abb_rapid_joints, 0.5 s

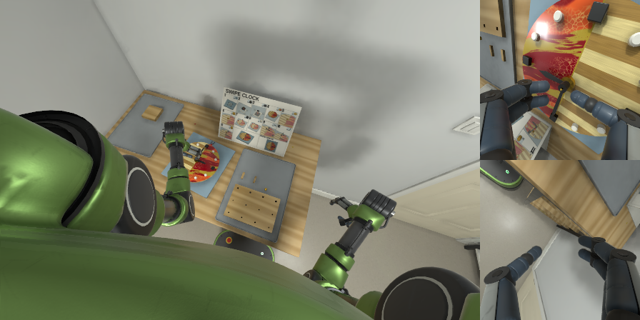R joints 23 -9 110 -14 -106 -69, 402 -329 978, 31 28 -91, 67 61 42, 56, tips 0 -37 145, 12 36 147, -12 36 147. L joints 32 6 87 -11 -87 -116, 444 406 937, 5 -46 -89, -9 88 -46, 28, tips 0 23 130, 12 -22 131, -12 -22 131. Torso joints 817. Base. Camera 92 22 1803, 43 16 -89, 34 -94 0
T_ROB_R: MoveAbsJ [23.4,-8.7,109.7,-14.2,-106.5,-69.3], vmax, fine, tool0;
T_ROB_R: g_MoveTo 55.7;
T_ROB_R: Set_thumb [0.0,-36.8,144.9];
T_ROB_R: Set_index [11.5,36.0,146.7];
T_ROB_R: Set_middle [-11.5,36.0,146.6];
T_ROB_L: MoveAbsJ [32.0,6.3,86.5,-11.3,-87.0,-116.1], vmax, fine, tool0;
T_ROB_L: g_MoveTo 28.1;
T_ROB_L: Set_thumb [0.0,23.1,129.8];
T_ROB_L: Set_index [11.5,-22.0,130.6];
T_ROB_L: Set_middle [-11.5,-22.2,130.9];
Set_torso [816.6];
Set_base [0.0,0.0,0.0];

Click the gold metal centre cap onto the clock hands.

T_ROB_R: MoveAbsJ [23.3,-8.7,109.7,-14.3,-106.5,-69.2], vmax, fine, tool0;
T_ROB_R: g_MoveTo 55.8;
T_ROB_R: Set_thumb [0.0,-36.9,144.9];
T_ROB_R: Set_index [11.5,36.4,146.7];
T_ROB_L: MoveAbsJ [15.3,-2.2,99.6,-15.2,-94.4,-100.9], vmax, fine, tool0;
T_ROB_L: g_MoveTo 27.9;
T_ROB_L: Set_thumb [0.0,22.7,129.7];
T_ROB_L: Set_index [11.5,-22.6,130.5];
T_ROB_L: Set_middle [-11.5,-22.7,131.0];
